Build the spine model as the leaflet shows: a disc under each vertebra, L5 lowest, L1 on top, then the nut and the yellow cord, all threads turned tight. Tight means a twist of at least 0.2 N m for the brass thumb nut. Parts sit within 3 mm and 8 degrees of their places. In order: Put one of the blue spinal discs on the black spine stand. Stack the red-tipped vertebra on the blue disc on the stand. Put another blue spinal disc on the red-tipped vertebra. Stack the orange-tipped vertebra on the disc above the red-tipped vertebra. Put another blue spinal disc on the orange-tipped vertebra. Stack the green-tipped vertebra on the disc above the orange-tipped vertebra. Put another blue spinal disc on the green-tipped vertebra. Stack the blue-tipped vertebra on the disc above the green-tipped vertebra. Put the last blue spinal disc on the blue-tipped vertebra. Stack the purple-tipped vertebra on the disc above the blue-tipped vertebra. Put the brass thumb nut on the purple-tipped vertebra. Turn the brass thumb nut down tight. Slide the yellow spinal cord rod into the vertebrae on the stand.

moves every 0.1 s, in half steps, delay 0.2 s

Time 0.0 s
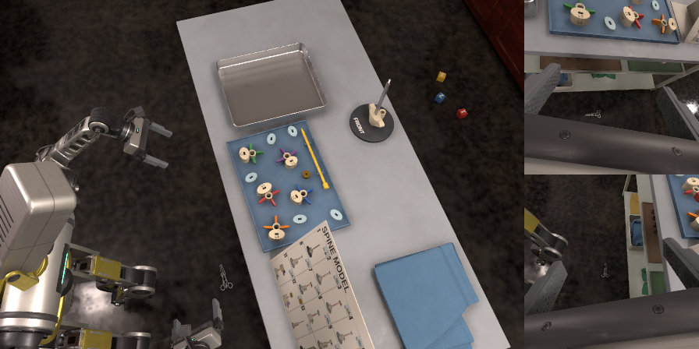C564 R461824305486560579586468540110e415824225 L433823425578561490500483401110e337838420

hold
R496500494500502500500
R489498483500504500500
R476496463500508500500
R462494442500512500500
R451494427500516500500
R445492417500520500500
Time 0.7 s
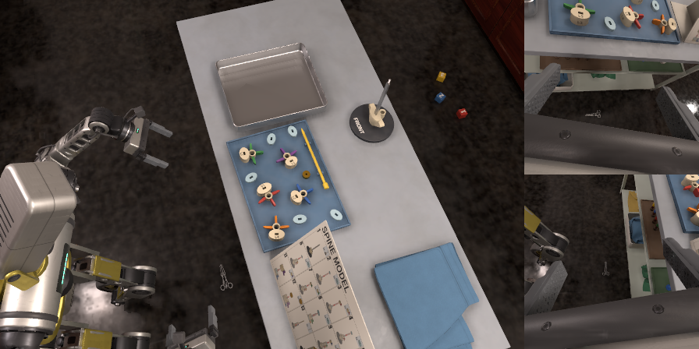C564 R454823295492560579589468533110e407823217 L433823425578561490500483401110e337838420

R447492421500518500500
R456494435500514502500
R462496442500512502500e415444453
R465494446500510500500e420446463
R467494452500510500500e431482484
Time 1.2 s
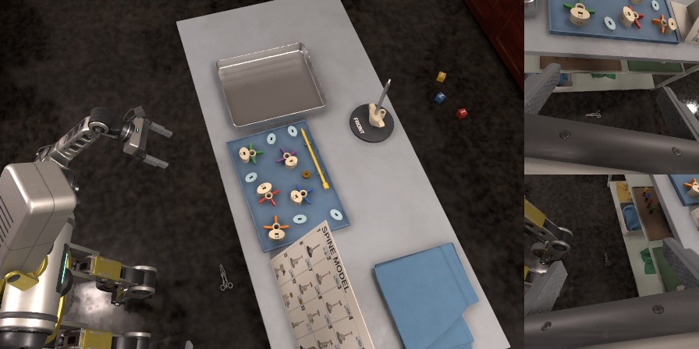C564 R443822277504560580593468520110e381812200 L433823425578561490500483401110e337838420

R469496454500510500500e440524506
R469498452500510500500
R464496444500512502500
R458496434500516502500
R462498440500514502500
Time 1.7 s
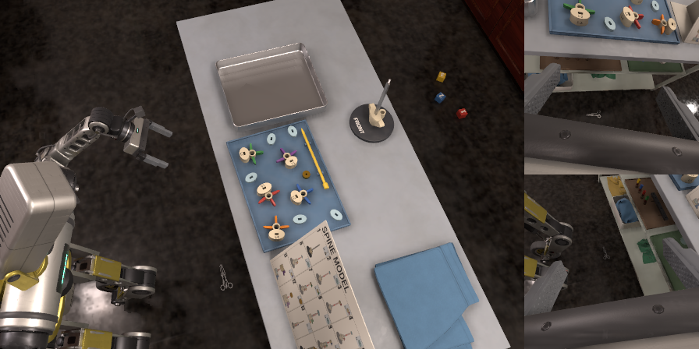C564 R433820262514560579594468509110e364816201 L433823425578561490500483401110e337838420

R473500460500508502500
R487500479500504502500
hold
hold
hold
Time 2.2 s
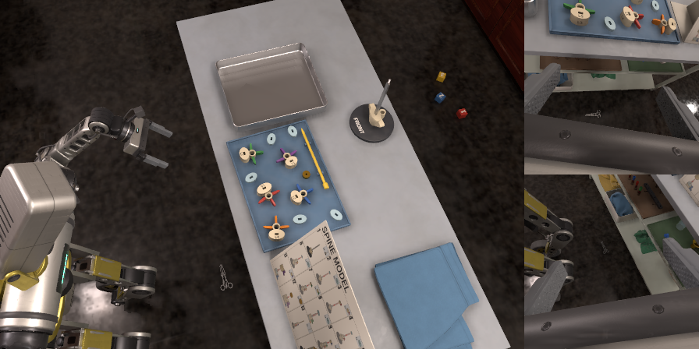C564 R428819254518560578595468503110e356823205 L433823425578561490500483401110e337838420

hold
B500500503
B500500510
B500500519
B500500528
B500500536
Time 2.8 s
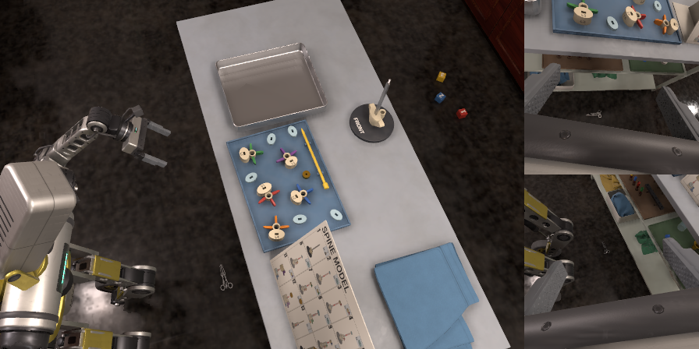C564 R430819256515560578595468506110e360823205 L430823427579561492503483401110e334838420

R500500502 L498500502 B500500544
B500500551
B500500558
R502500500 B500500564
B500500570
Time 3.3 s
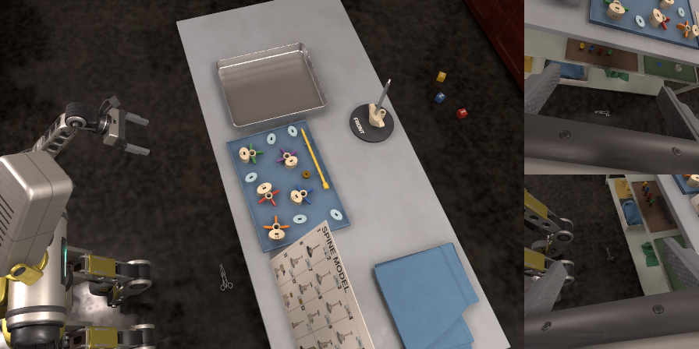C564 R440819270501560580592468522110e380823208 L410823439579561506520483404110e318838414

B500500574
L498500500 B500500577
B500500580
B500500581
B500500582
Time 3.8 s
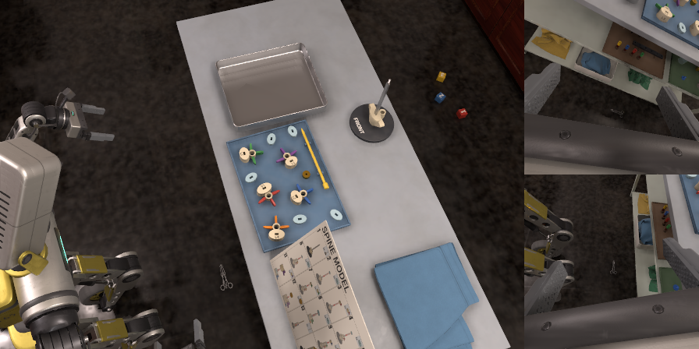C564 R452820296479560577582468547110e412823219 L375823449574561528547483413110e294838400

B500500581
B500500579
B500500577
B500500574
B500500569
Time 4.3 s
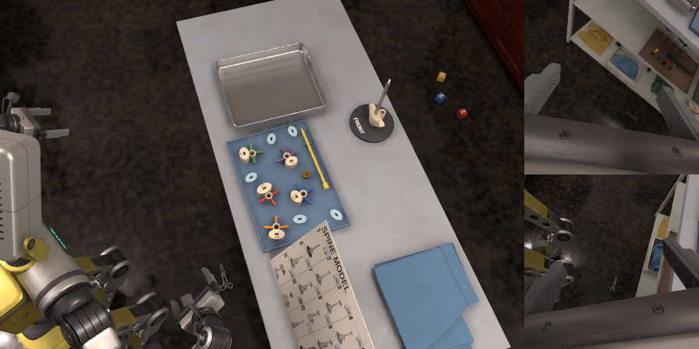C564 R456820326457560567564468570110e441823241 L336823449562561549571483431110e274838377

B500500563
L502500500 B500500557
B500500551
B500500544
B500500535
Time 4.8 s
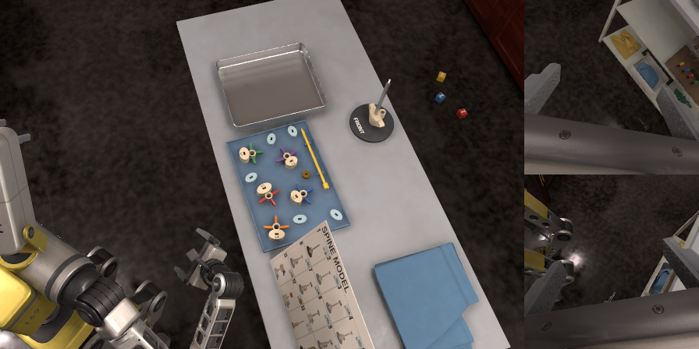C564 R452820351441560554545468584110e457823263 L306823440548561563586483451110e263838357

B500500526
R500500498 L502500502 B500500518
B500500510
B504500503
B513500499
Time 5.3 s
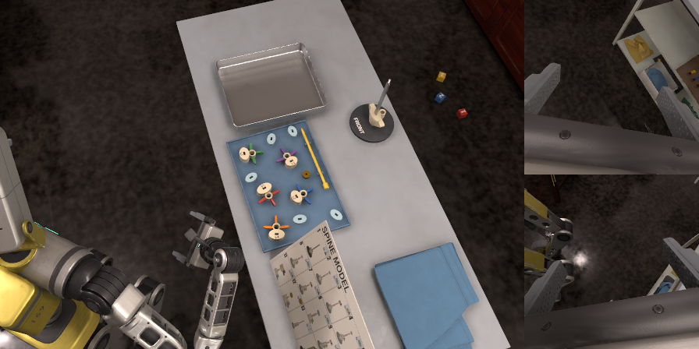C564 R449819358438560550538468587110e462823272 L298823436543561566589483458110e261838348

B526500499
B539500500
B549500500
B557500500
B561500500
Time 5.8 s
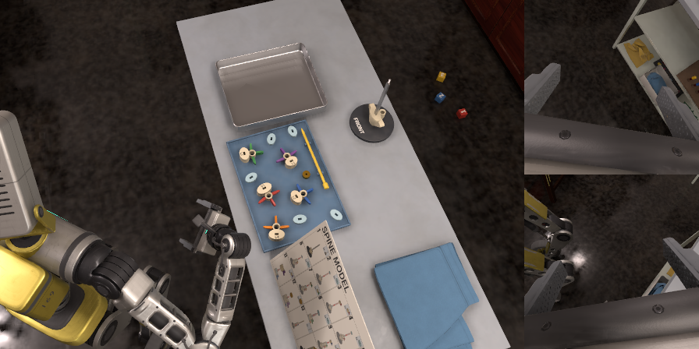C564 R458819374438560550539468586110e469823286 L306823453543561566589483457110e267838363

B563500500
B562500500
B558500500
B550500500
B541500500
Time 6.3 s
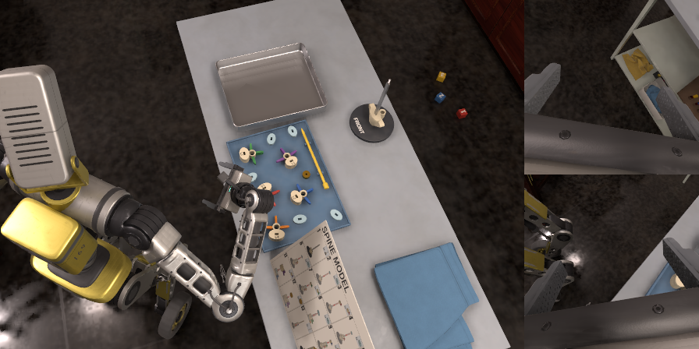C564 R471820402438560550539468587110e484823316 L319823481543561566589483457110e282838393

B530500500
B517500500
B505500499
B500500495
B502500488
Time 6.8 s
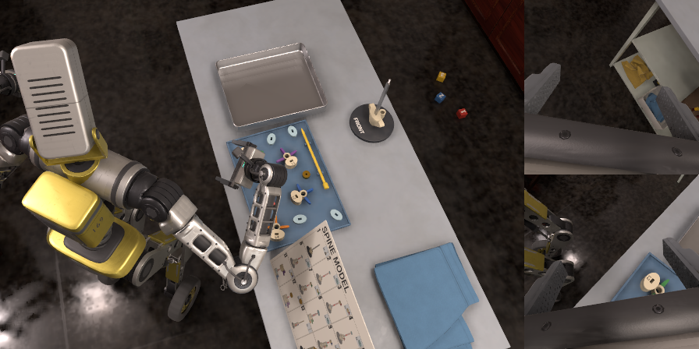C564 R477820414438560550539468587110e490823329 L326823494543561566589483457110e288838406

B505500480
R502500500 L502502502 B507500472
L502500500 B508500465
B510500459
B511499453
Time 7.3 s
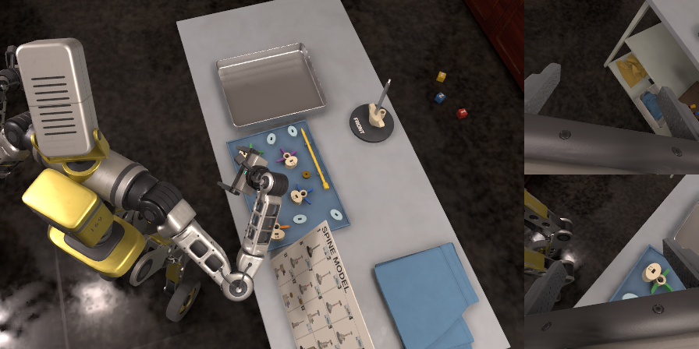C564 R481819407443560556547468582110e486823322 L339823501550561561584483449110e292838416

B513499447
L502500500 B514499441
B514500436
R500500498 B515499431
B516499427
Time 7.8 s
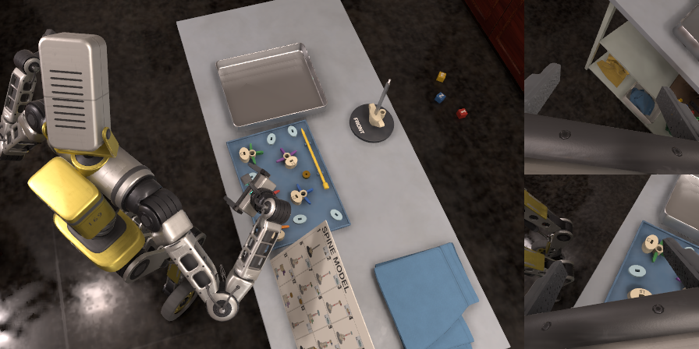C564 R488819394455560566562468571110e475823308 L366823513561561551573483433110e305838440

B517499424
B518499421
L500500500 B519498419
B519498417
B519499417
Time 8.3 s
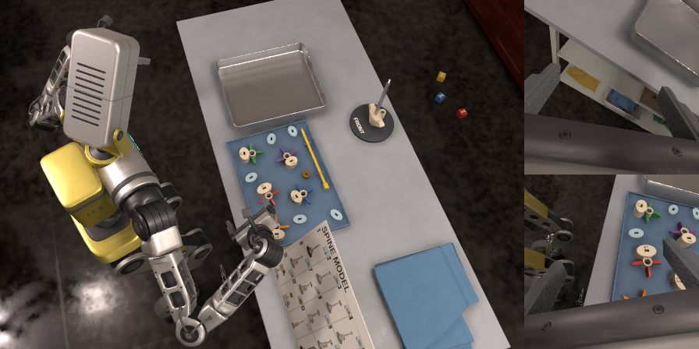C564 R493819370476560576580468550110e456823292 L411823521573561531550483415110e331838468

B518499417
B518499417
B519498418
B519498420
B518499422
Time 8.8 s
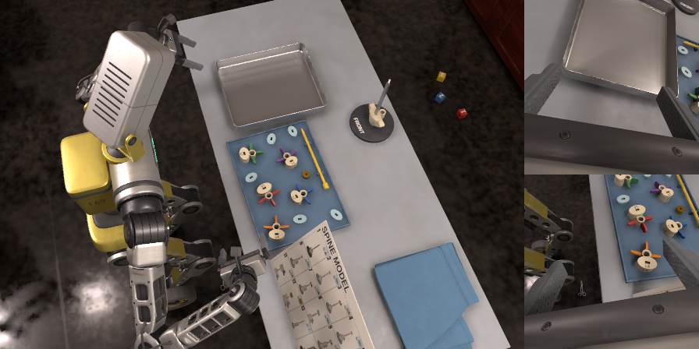C564 R489819343503560580593468520110e430823283 L464823512579561504518483403110e367838489

B516499425
B515499429
B515499434
B514499439
B513499444
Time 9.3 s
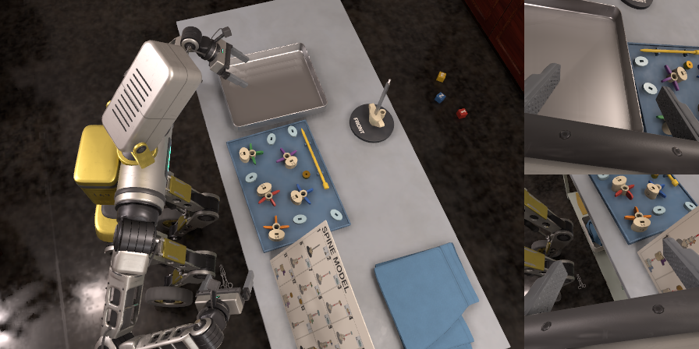C564 R480819323525560576595468494110e407823281 L501823493577561483492483402110e402838497

B511500449
B510500455
R500500502 L498500502 B509500462
B507500469
B505500477
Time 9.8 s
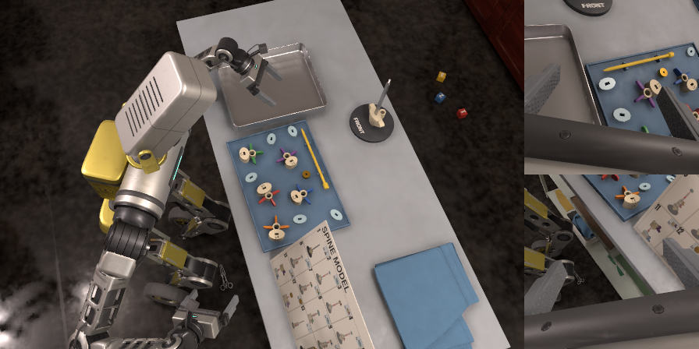C564 R472819312537560571592468478110e391823284 L522823476573561470475483405110e427838496

R500500500 B504500484
R502500500 L498500502 B502500491
hold
hold
hold
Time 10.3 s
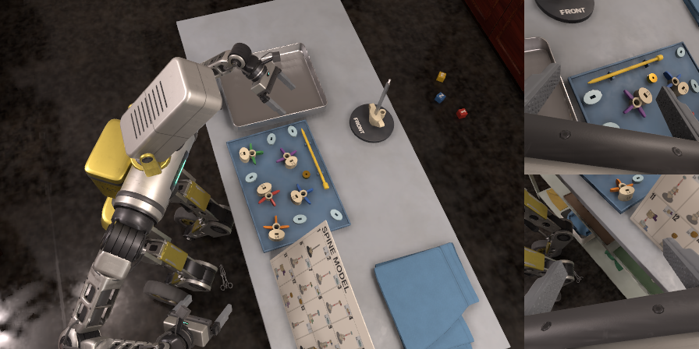C564 R470819310540560569591468474110e387823285 L526823471572561467471483406110e433838495

hold
hold
R500496500 L500496500
R500484500e500484500 L500484500e500484500
R500468500e500466500 L500468500e500466500
R500456500e500456498 L500454500e502456502
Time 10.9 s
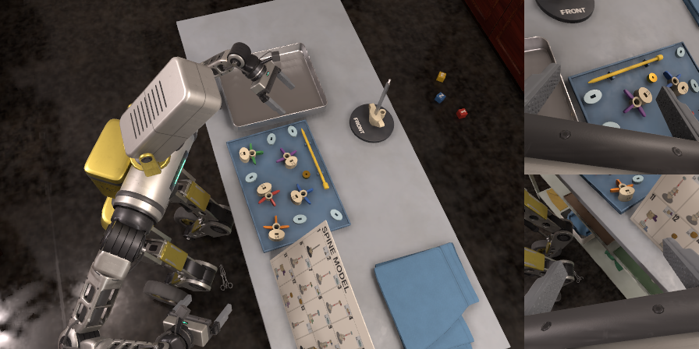C564 R470817310540560569591468474110e387822284 L526820471572561467471483406110e434837496

R500450500e502456498 L500450500e506456506
R500452500e502458498 L500454500e504458504
R500462500e500462500 L500462500e498460498
R500476500e496468506 L500474500e491466491
hold
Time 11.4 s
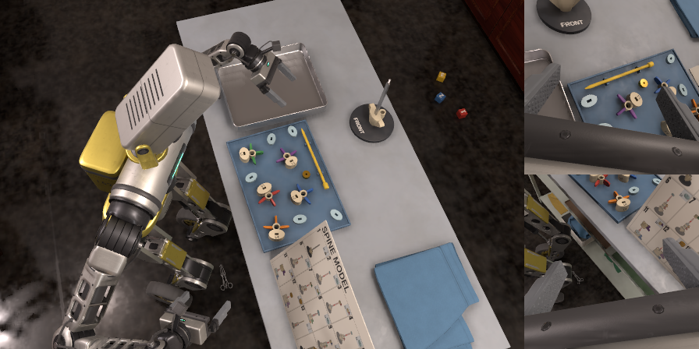C564 R470806310540560569591468474110e387810284 L526809471572561467471483406110e434825496

hold
R500500500
hold
hold
L498508492502504500460
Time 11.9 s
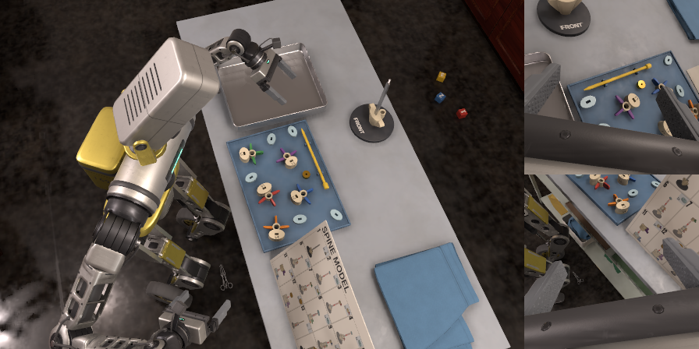C564 R470805310540560569591468474110e387808285 L526808471572561467471483406110e433823495

L495520484504510500460
L488536473506520498460
L484550463508528498500
L481560455510534497500
L481564451510536497500
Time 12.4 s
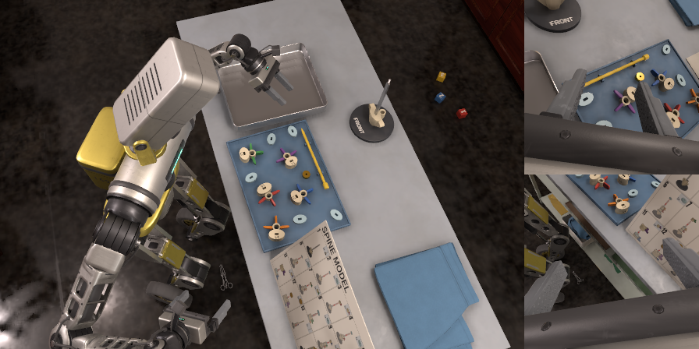C564 R470804310540560569591468474110e387808285 L524815466567562460458488410053e429824491

L479566449510536497500
L477568449510536497500
L475574445510534499500
L470578440510530499500
L468572440506520498500
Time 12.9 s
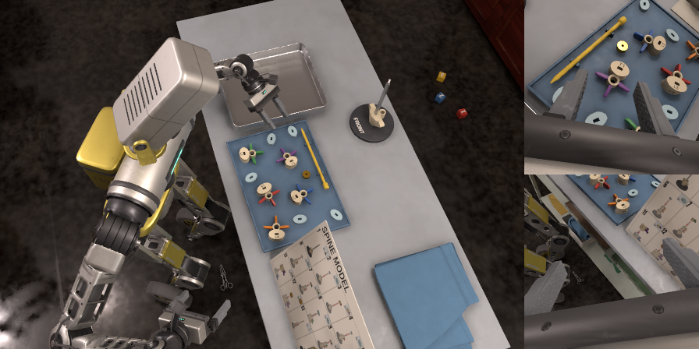C564 R470804310540560569591468474110e387808285 L518834452553565446430497428053e422825486

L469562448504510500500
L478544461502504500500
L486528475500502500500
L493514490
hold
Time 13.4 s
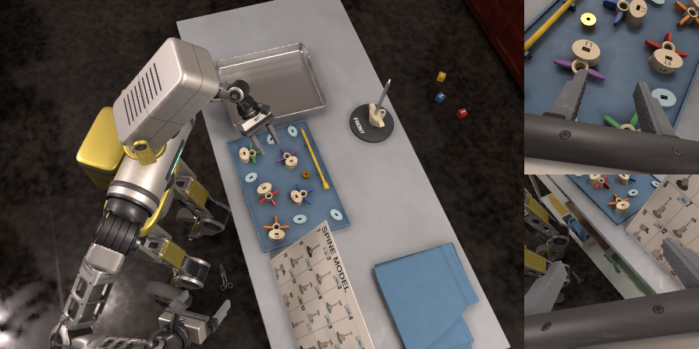C564 R470804310540560569591468474110e387808285 L511849439548567443423500436053e414826479

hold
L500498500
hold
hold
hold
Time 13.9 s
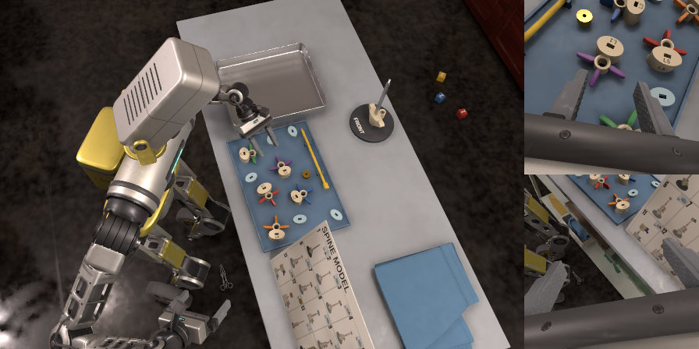C564 R470804310540560569591468474110e387808285 L511849439548567443423500436053e414825479

hold
L494504492500502500505
L487510483500504500500
L476518471500506500500
L466524462500506500500
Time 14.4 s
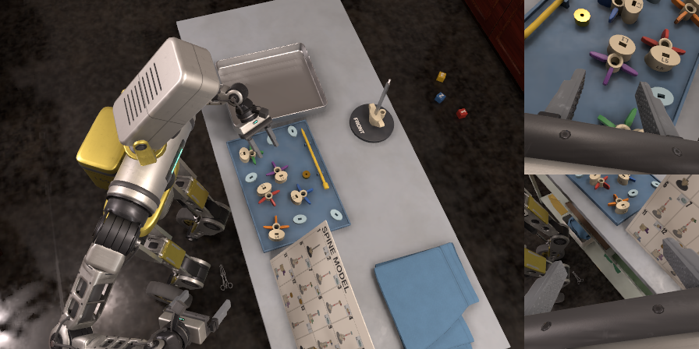C564 R470804310540560569591468474110e387808285 L509851437547567442422500438058e413825478

L461526456
L459524454
L461522454
L465522458
L476522469
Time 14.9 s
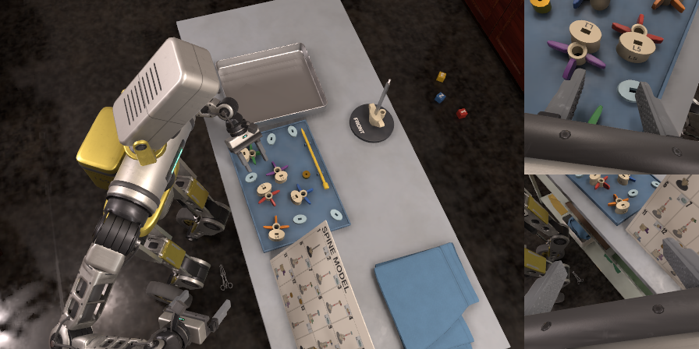C564 R470804310540560569591468474110e387808285 L499857426546567441421500439058e403822469

L489524479
L497522486
L503518492
L506510500
L508502505
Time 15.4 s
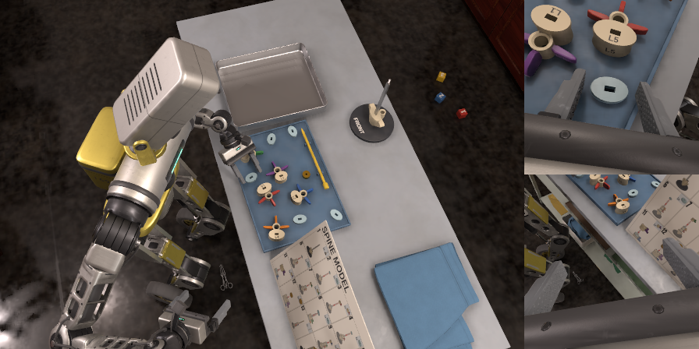C564 R470804310540560569591468474110e387808285 L497863420545567441421500439058e401821465

L510502507
L510502507
L504504504
L498506500
hold
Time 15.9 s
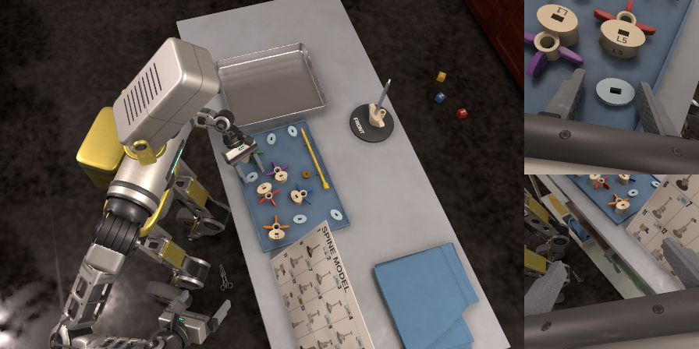C564 R470804310540560569591468474110e387808285 L499864421545567441421500439058e403823466

L498502498
hold
L500500500500500500460
L500500500500500500460
L500500500500500500460
L500500500500500500490
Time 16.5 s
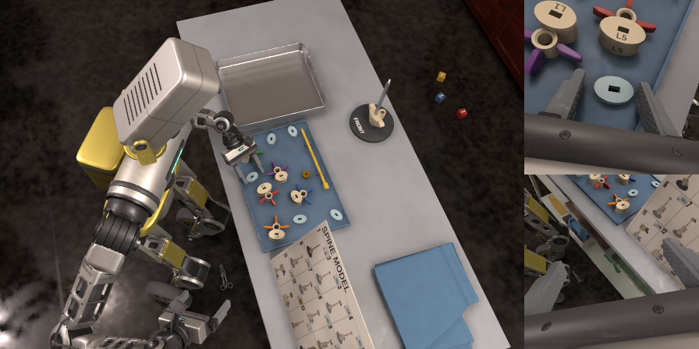C564 R470804310540560569591468474110e387808285 L498864421545567441421500439045e402822466

L500500500500500500490
L500500500500500500490
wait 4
L510492503
L522480507
L537466512
L549456517
L557448518e567540518
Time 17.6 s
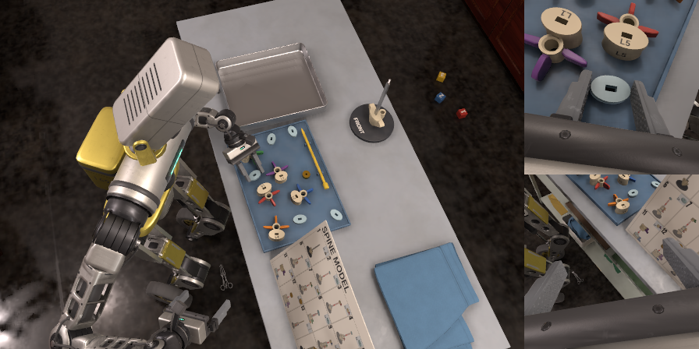C564 R470804310540560569591468474110e387808285 L503860423545567441421500439045e407825467

L559446520500498500500e575538517
L560446524500494500500e577532517
L564442528500488500500
L568438536500482500500
L575434541500476500500
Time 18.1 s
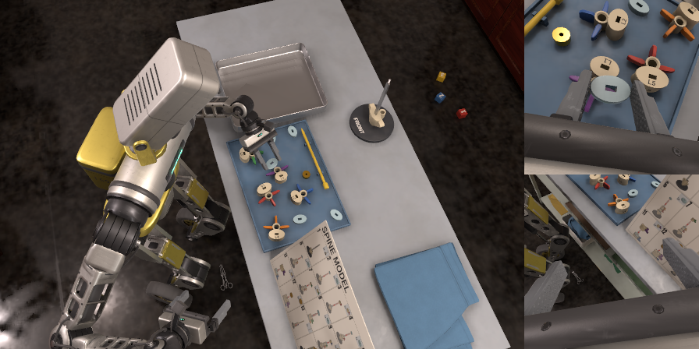C564 R470804310540560569591468474110e387808285 L517847428547567442422500437045e427835473

L577432545500472500500
L577432545502472500500
L575432545502472500500
L575432545500472498500e603490510
L575432545500472498500e601482508
